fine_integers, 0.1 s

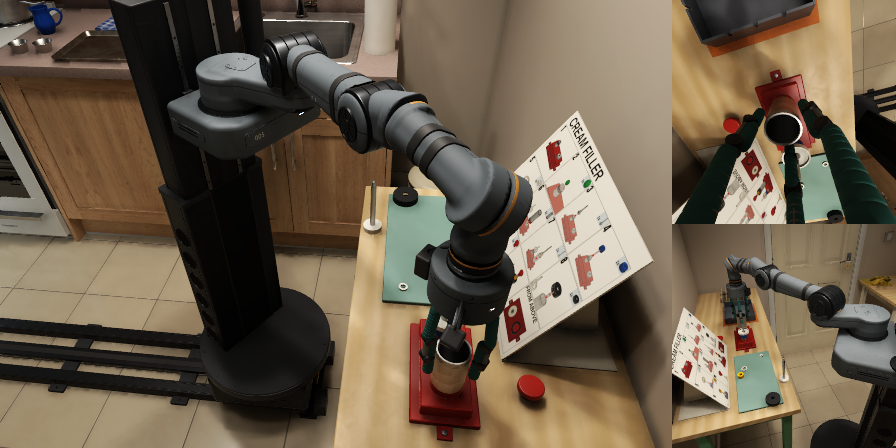R 701 -149 980, 0 0 -100, -48 -88 0, 60. Base. Camera 863 -567 1615, -51 55 -66, 75 66 -2
70135,-14919,98015,30419,-7690,6,6046,0,0,0

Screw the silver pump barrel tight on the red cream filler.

70187,-14832,98009,30623,-6827,8,6548,1,6,4
